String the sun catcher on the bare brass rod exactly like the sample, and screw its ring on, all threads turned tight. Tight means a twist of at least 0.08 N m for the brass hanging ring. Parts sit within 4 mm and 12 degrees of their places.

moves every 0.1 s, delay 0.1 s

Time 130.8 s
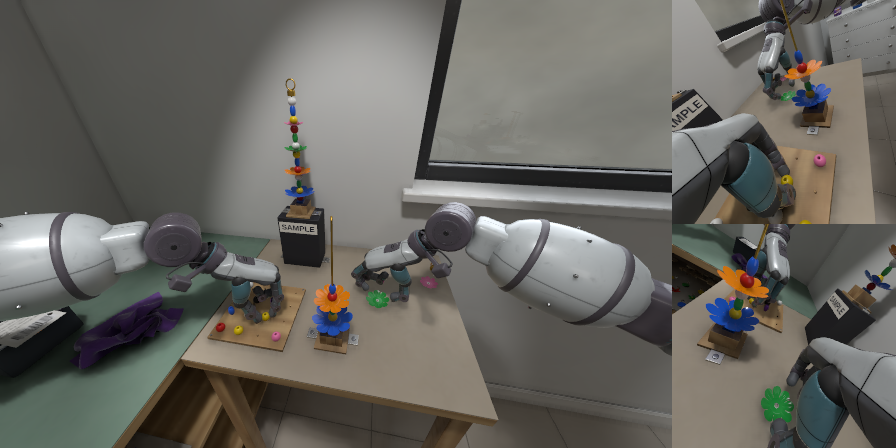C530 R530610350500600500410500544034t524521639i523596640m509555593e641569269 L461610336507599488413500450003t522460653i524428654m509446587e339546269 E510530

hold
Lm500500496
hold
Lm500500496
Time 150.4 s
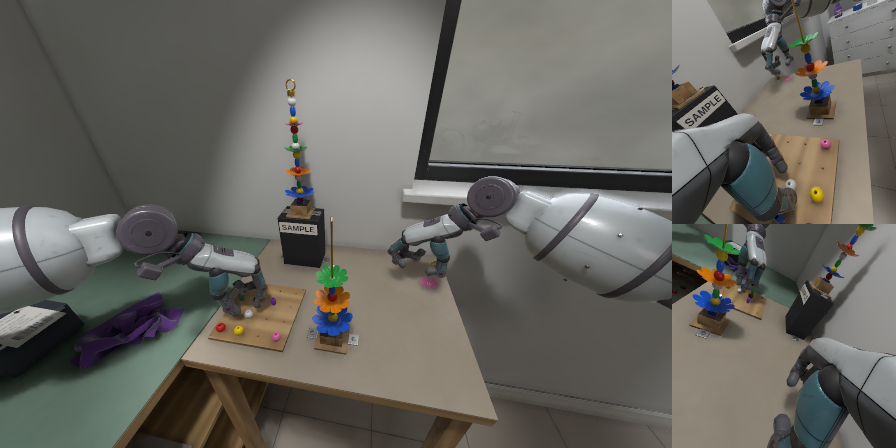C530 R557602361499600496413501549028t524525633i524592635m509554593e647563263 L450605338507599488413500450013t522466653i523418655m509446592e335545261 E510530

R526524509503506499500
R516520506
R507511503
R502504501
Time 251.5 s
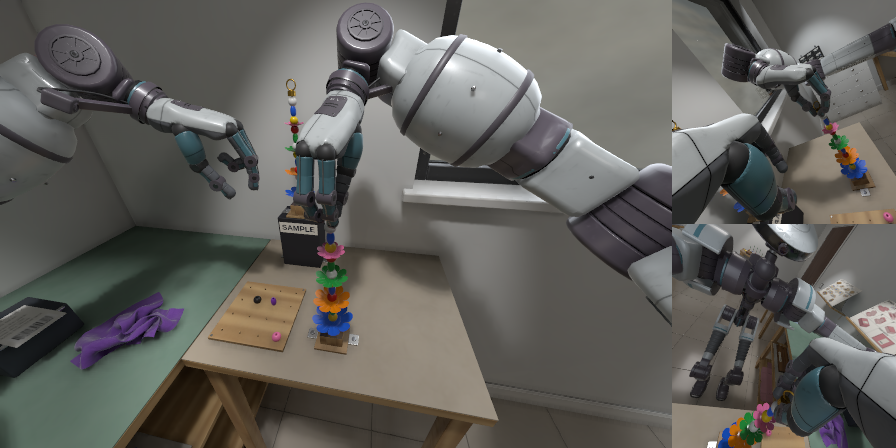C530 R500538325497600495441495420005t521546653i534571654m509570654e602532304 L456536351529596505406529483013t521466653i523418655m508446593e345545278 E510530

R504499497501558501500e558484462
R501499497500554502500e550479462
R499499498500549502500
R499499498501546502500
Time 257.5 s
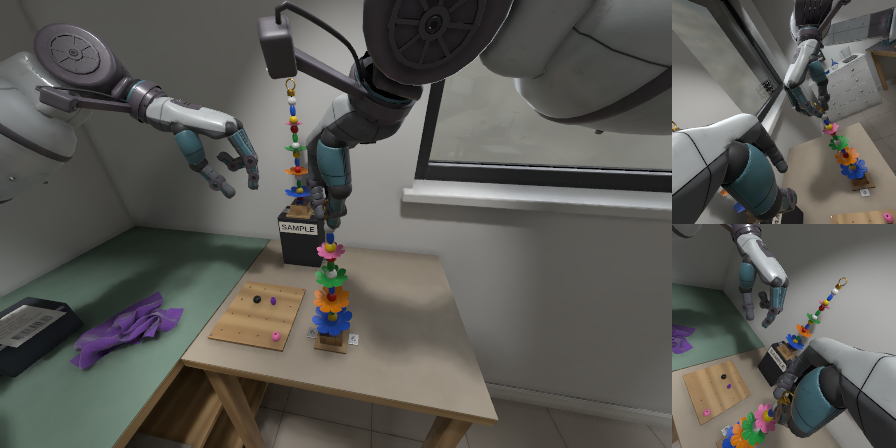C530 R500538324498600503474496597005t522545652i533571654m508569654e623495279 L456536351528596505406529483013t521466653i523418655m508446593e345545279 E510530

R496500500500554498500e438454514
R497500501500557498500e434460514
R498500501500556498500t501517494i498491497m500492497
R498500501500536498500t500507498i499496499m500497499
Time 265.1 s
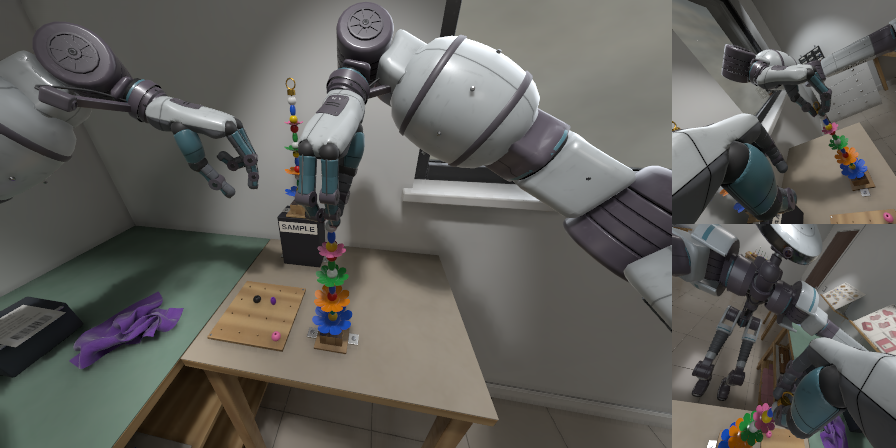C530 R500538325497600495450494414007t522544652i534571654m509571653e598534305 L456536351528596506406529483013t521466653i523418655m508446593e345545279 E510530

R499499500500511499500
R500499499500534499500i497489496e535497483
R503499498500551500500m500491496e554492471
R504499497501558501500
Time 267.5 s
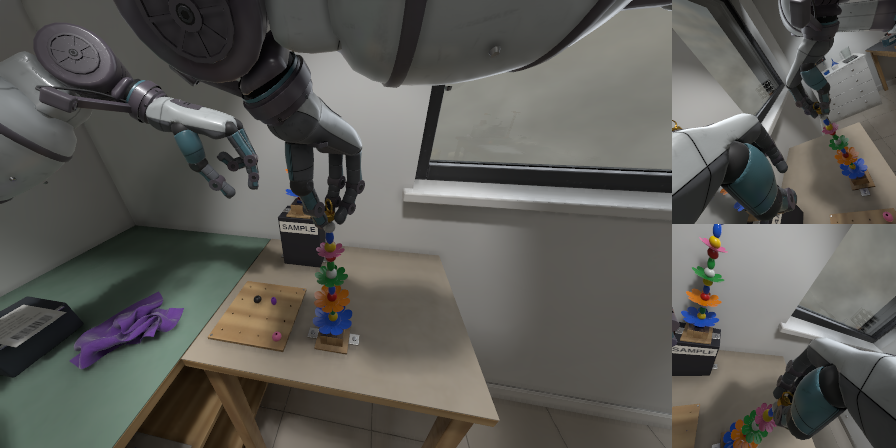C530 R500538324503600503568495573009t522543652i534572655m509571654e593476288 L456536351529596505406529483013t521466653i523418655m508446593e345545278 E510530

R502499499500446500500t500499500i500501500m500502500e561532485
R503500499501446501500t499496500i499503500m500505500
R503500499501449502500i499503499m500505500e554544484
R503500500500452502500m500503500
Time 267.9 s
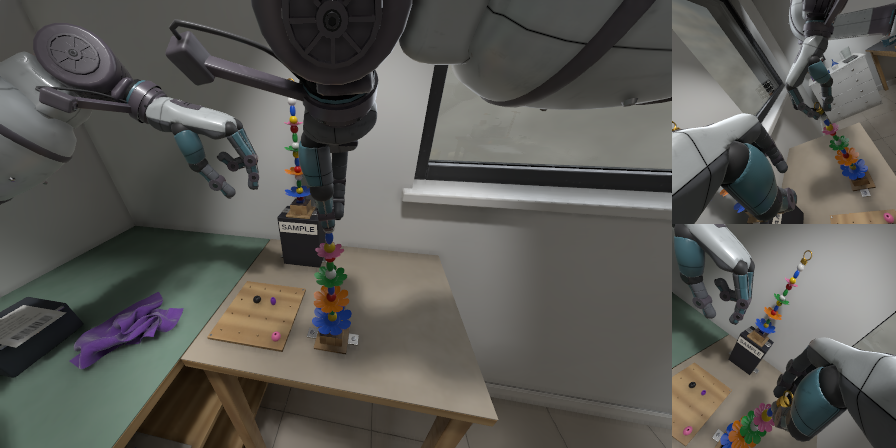C530 R500538323501600505491495599015t521540652i533575655m509575654e620493281 L456536351529596506406529483013t521466653i523418655m508446593e345545279 E510530

R502499501500455501500i500502500m500502500
R501500502500457501500e526539494
R501501502499458501500t500500501m500501501
R501500502499458502500
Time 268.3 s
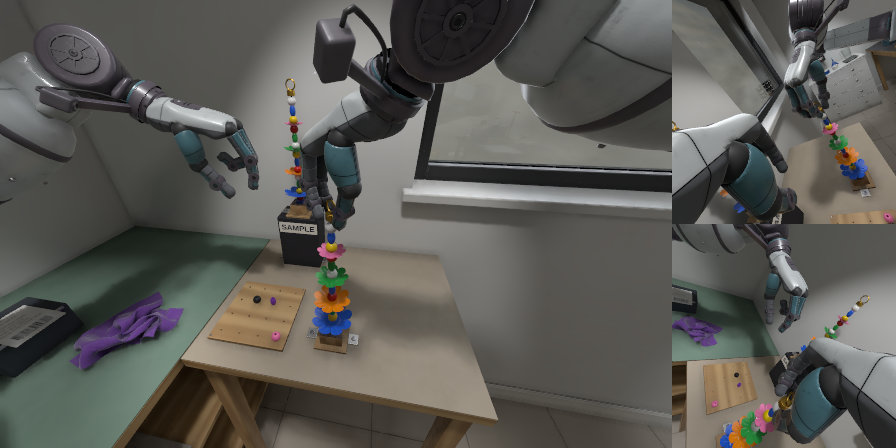C530 R500538323499600504437496578018t521538652i533577654m509577654e630506278 L456536351528596506406529483013t521466653i523418655m508446593e345545279 E510530

R501500502499458502500i500501500
R501500503499457501500
R500500503499456500500t500499500e482531523
R499501502499455500500t500501500m500499500
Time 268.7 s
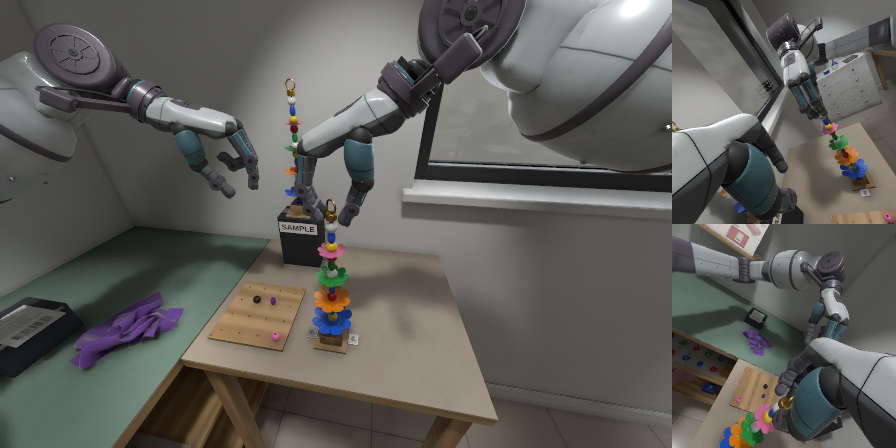C530 R501538324496600502404495526019t521538653i533578654m509578655e630522283 L456536351528596506406529483013t521466653i523418655m508446593e345545279 E510530

R499501502499450500500t500505500i500496500m500495500e464524531
R499500502499445500500m500495500
R498500502499442500500t500505500i500496500m500494500e442513537
R497501502499442499500t500505500i500496500m500494500
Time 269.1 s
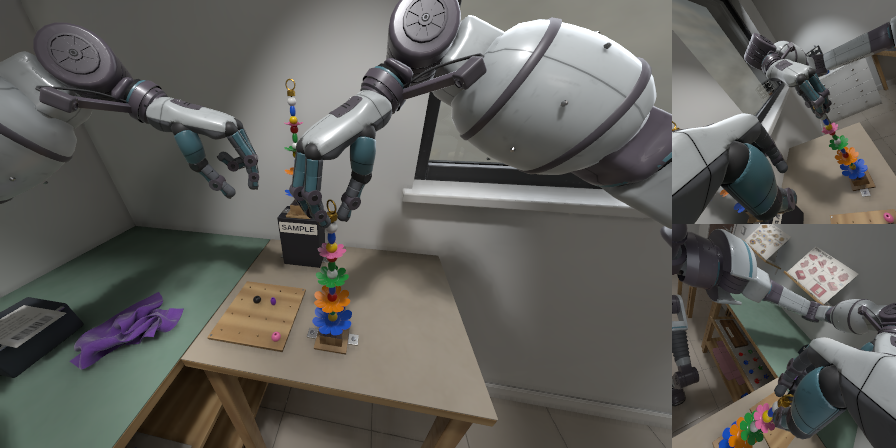C530 R501538325495600498411495455013t521542653i533575654m509574655e615532296 L456536351528596506406529483013t521466653i523418655m508446593e345545279 E510530

R497500501499460499500t500503499i500499500m500499499
R498500500500483498500t501511496i499495498m499497498
Rt502519493i498491496m499494496
Rt502517494
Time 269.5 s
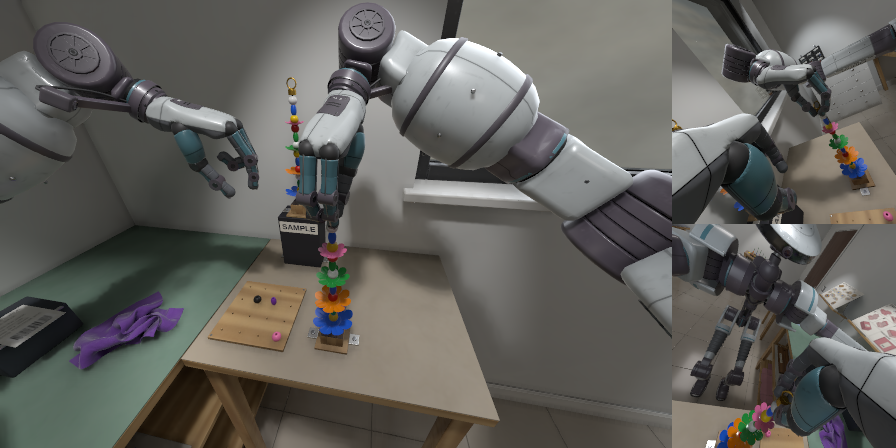C530 R501538325497600495450494414008t522544653i534574655m509571654e598535305 L456536351529596505406529483013t521466653i523418655m508446593e345545278 E510530

Rt501514495i499491497
Rm500495498
hold
R501500499500511500500e513497494
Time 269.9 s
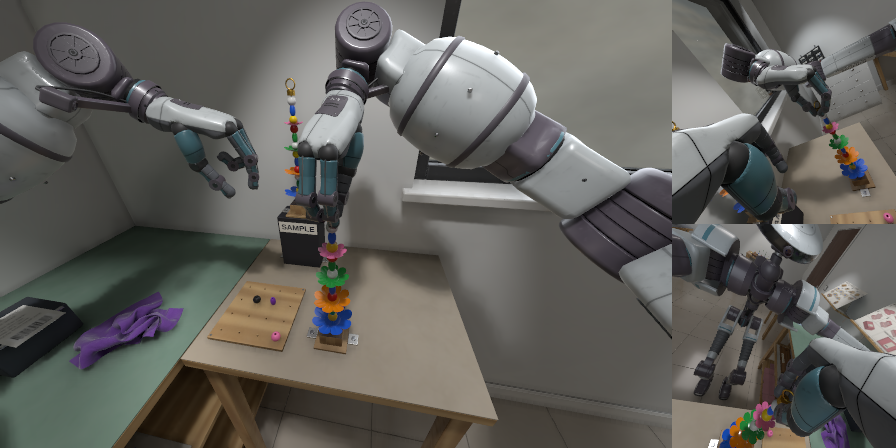C530 R500538325498600495450495414005t522546652i534574654m509570653e598534306 L456536351528596505406529483013t521466653i523418655m508446593e345545279 E510530

R502500499500534500500
R503499498500552500500t501514495i498491497e556492470
R503499497500558501500t502516494i498490496m499493497
R501498497500556502500t502518493i497488496e554481462
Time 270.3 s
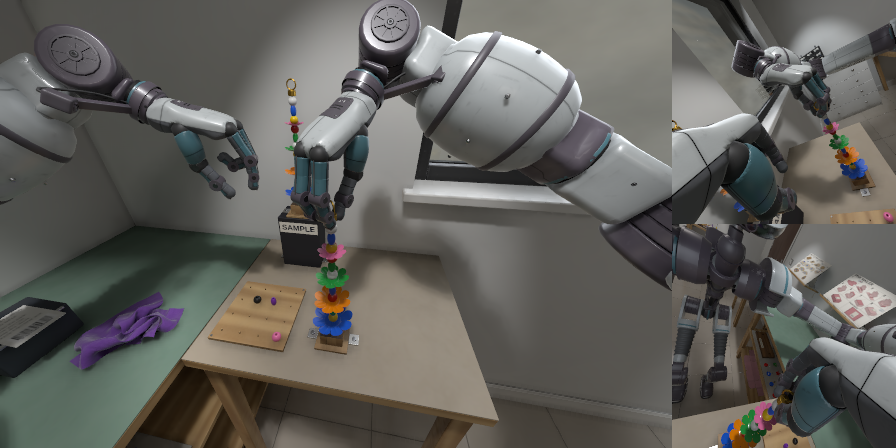C530 R501539325498600497418496443005t521546652i534574654m509570653e610532299 L456536351529596505406529483013t521466653i523418655m508446593e345545278 E510530

R500499498501551502500t503520493m499492497
R499499498501547502500m500494497
R499499498501544502500i498487495e524469472
R500499498501543502500
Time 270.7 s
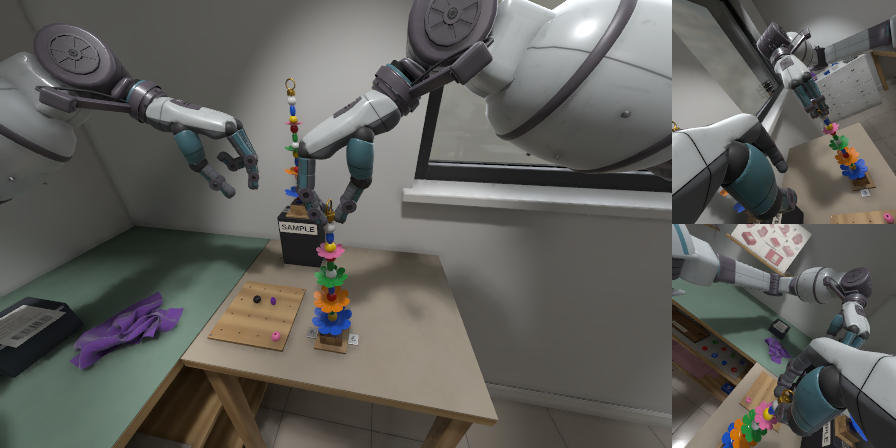C530 R501539324497600500401497516003t520548652i534574654m508567653e628523285 L456536351529596506406529483013t521466653i523418655m508446593e345545279 E510530

R499499498501542501500
R499498498501542501500
R498499499501542500500
R498499499501543500500e479466505
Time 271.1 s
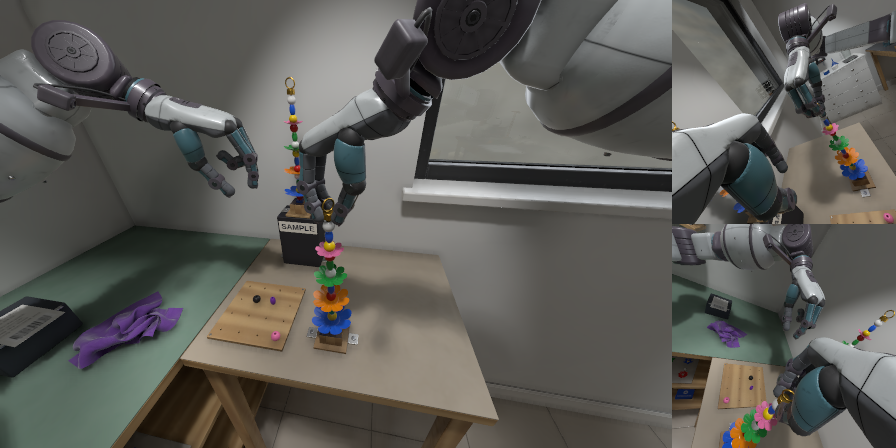C530 R501538324497600502430496571002t520548652i535574654m508567653e631508278 L456535350528596505406529483013t521466653i523418655m508446593e345545279 E510530

R497499499501545500500
R497499499501546500500
R497500500500550499500e449455514
R497500500500554498500t505518493i496486495m500496498
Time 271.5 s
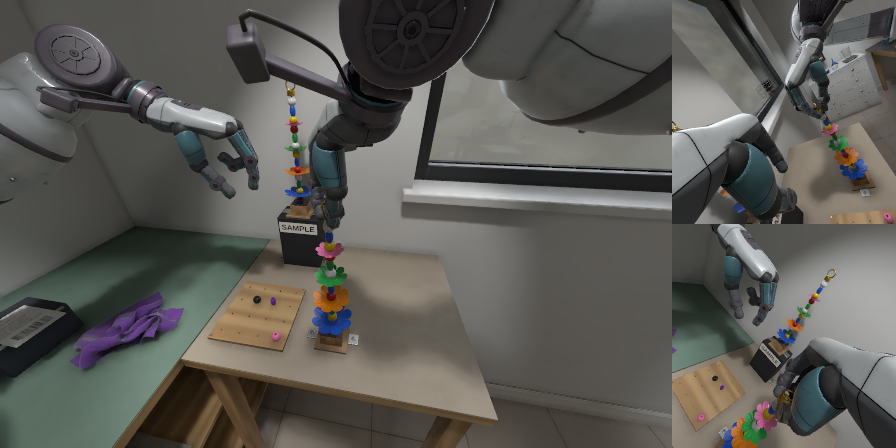C530 R500539323498600504487496599002t520548652i535574654m508567652e620494281 L456536351528596505406529483013t521466653i523418655m508446593e345545279 E510530

R497500500500556498500e434460516
R497499501500558498500t504517494m500496499
R499499501500541498500t502509497i499493498m500498499e452481510
R499500500500514498500t499500500i501499500m500501500
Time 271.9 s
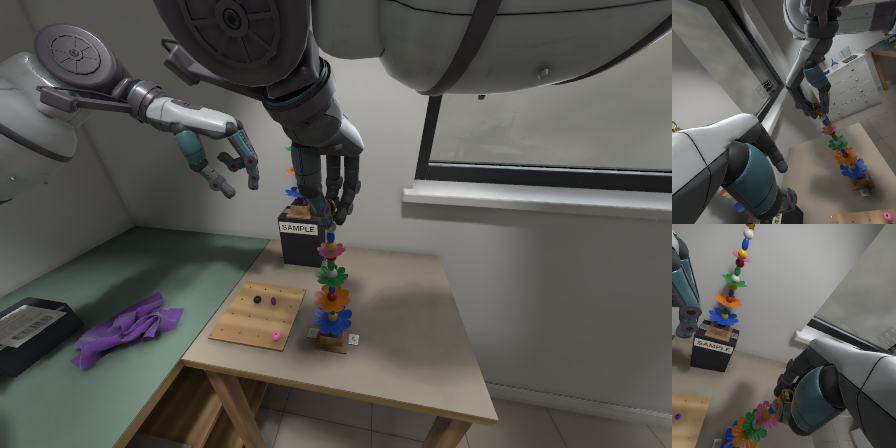C530 R500539324502600503564497577003t521548652i534574654m509567653e595479288 L456536351528596505406529483013t521466653i523418655m508446593e345545279 E510530

R502499499500487499500t499500500i501500500
R503499499500465499500t499500500m500501500e534512492
R503500499501452500500t500500499i499500500m500501500
R502500499501446501500t500499499i499501499m500502500e561534485
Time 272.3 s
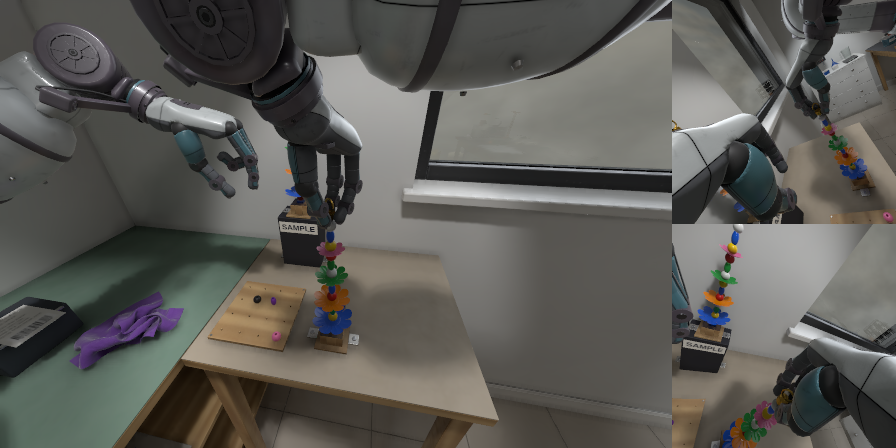C530 R500538324503600504547495588006t520546652i535576655m508568653e603482286 L456536351529596506406529483013t521466653i523418655m508446593e345545279 E510530

R502500499500446501500t500496499i499503499m500506500
R503499500500449501500t500496500i500503499m500506500e554543484
R502500501500452501500m500505500
R502500500500455502500m500502500
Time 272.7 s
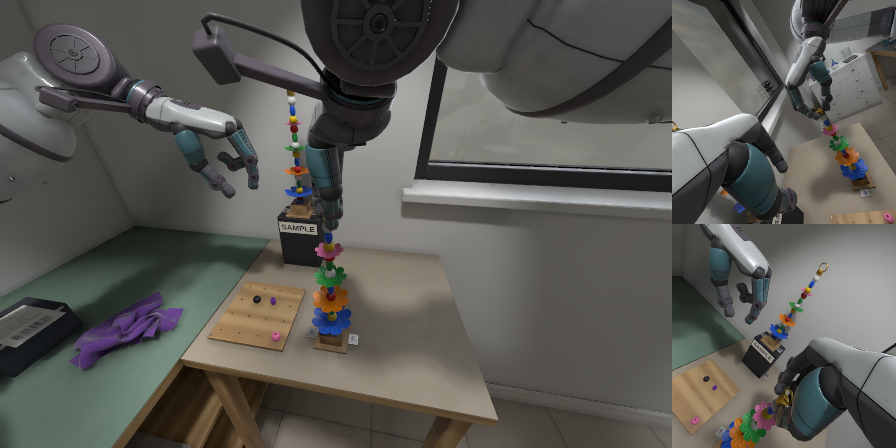C530 R500538323501600504482496598013t520542652i535579654m508573652e620494281 L456536351529596506406529483013t521466653i523418655m508446593e345545279 E510530

R502500501500457502500t500499501i500499501m500501501e527541493
R502500502500458502500t501498501i499498501m500502501
R501500502500458501500t501498501
R501500502499458501500t501498501m501502501
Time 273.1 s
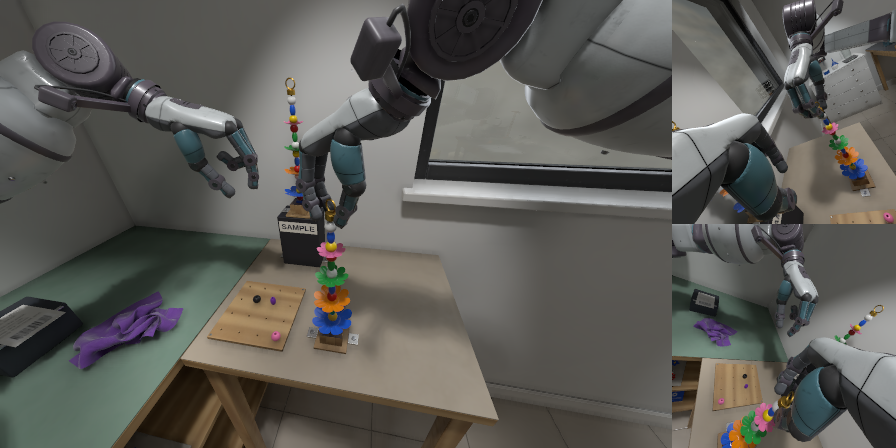C530 R501538323497600503421496561017t520540653i534579655m508576653e632514280 L456535350528596506406529483013t521466653i523418655m508446593e345545279 E510530

R500500502499457501500e491533517
R500501503499456501500
R500500503499455500500t500502500i500498500
R499501502499450500500t500505500i500495500m500496500e461524533
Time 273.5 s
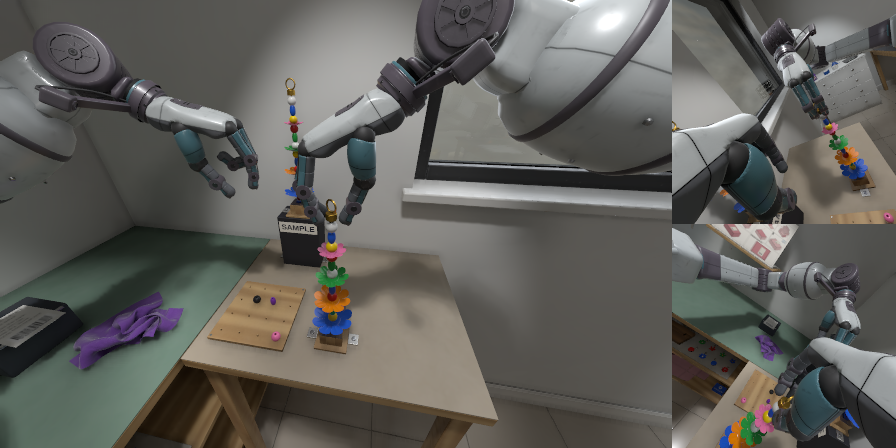C530 R501538324495600501401495510019t521538653i534578655m509577654e628525286 L456536351528596506406529483013t521466653i523418655m508446593e345545279 E510530

R498501502499445500500t500506500i500494500m500495500
R498501502499442499500t500506500i500494500m500495500e442514537
R498500502500442499500t500501500i500494500m500498500e438506534
R498500501500460499500t500504498i499498499
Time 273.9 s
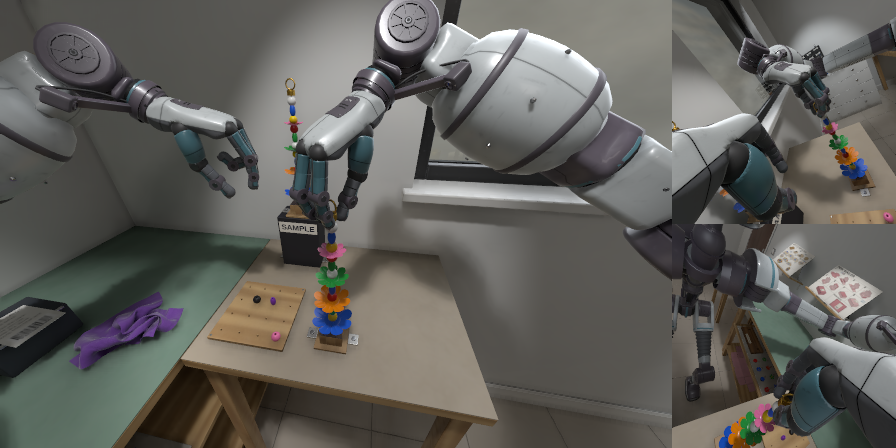C530 R501538324495600497423494437010t521543654i534573655m509574655e609534300 L456536351528596505406529483013t521466653i523418655m508446593e345545279 E510530

R498500500499483499500t501513495i498495497m499495497
Rt502522492i498492496m499491496
R501500499500500499500t502519494m499492496
Rt501515495i499492497m500493497
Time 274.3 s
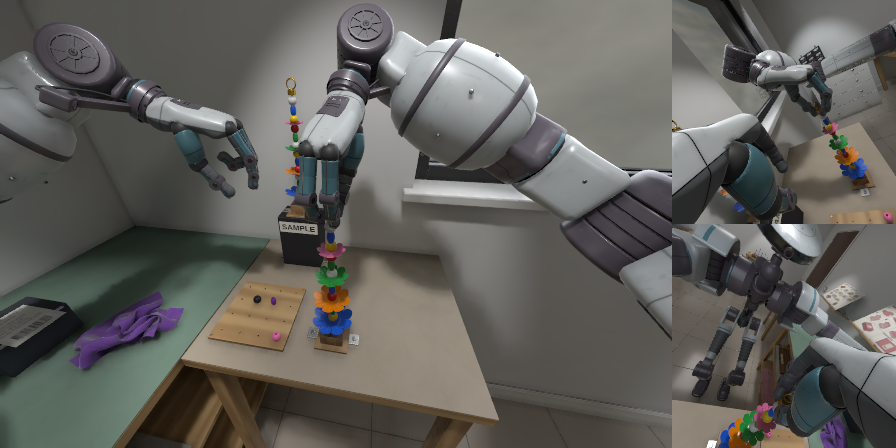C530 R500538325497600495450494414007t522545653i533571654m509573654e598535306 L456536351528596505406529483013t521466653i523418655m508446593e345545279 E510530

R500500500500504499500
R500500500500524499500e527496487
R502499499500546500500
R504499498500557501500t502515495e559490466
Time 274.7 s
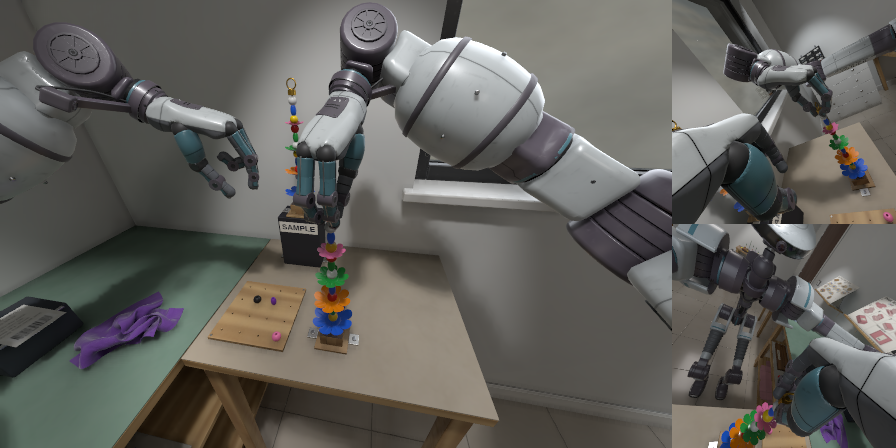C530 R501539325498600496438495422006t521546652i534571654m509573654e603534303 L456536351529596505406529483013t521466653i523418655m508446593e345545278 E510530

R503499497500558501500t503518494i498492497m499491496e558485462
R500499497501553502500t504520493i498490497m499490496
R499499498501548502500t504521492e538474466
R499499498501545502500m499489495
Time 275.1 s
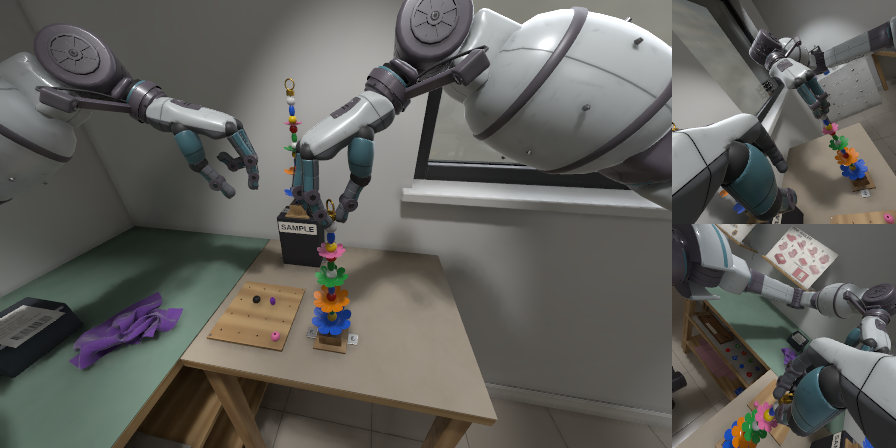C530 R501539324496600499400496501005t520546652i534570654m509573654e627524286 L456536351529596506406529483013t521466653i523418655m508446593e345545279 E510530

R500499498501543501500i497490496
R500499498501542501500
R499499498501542501500e502464486
R498499499501542501500
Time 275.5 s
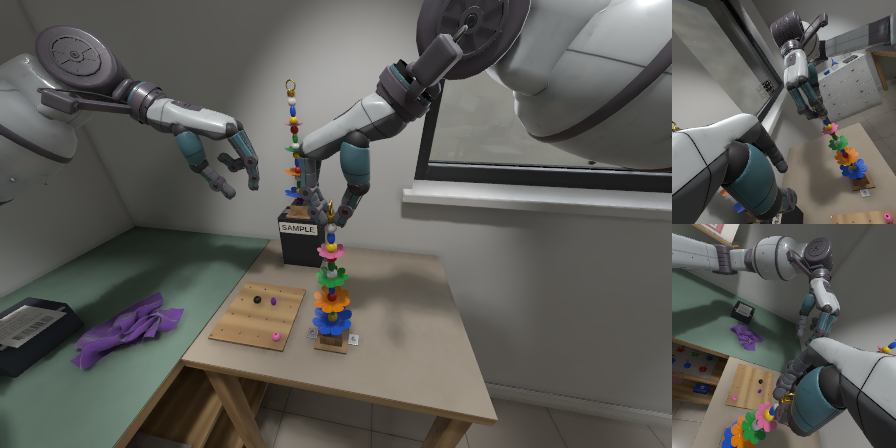C530 R501539324497600502420496560005t520547652i534570654m509572654e632510278 L456536351529596505406529483013t521466653i523418655m508446593e345546279 E510530

R498499499501542500500e484467502
R497499499501544500500
R497499499500546500500
R497499499500548499500
